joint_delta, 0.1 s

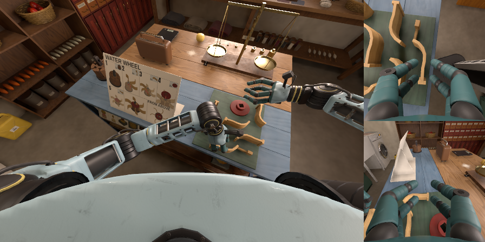R joints 97 90 -120 103 -14 42 171, 479 -292 229, 46 80 -37, 87 -50 0, 23, tips 19 -19 131, 19 20 131, -19 20 131, -19 -20 131. L joints 34 -2 -69 100 -135 87 -116, 277 -180 111, -13 -43 -89, -96 29 0, 23, tips 19 20 131, 19 -19 131, -19 -19 131, -19 19 131. Torso joints 692. Base. Camera 117 -3 633, 46 0 -89, 0 -100 0

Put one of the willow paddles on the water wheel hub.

R500500500499501501499499t500500500i500500500m500500500r500500500 L508469491471494496508500i500500500m500500500r500500500
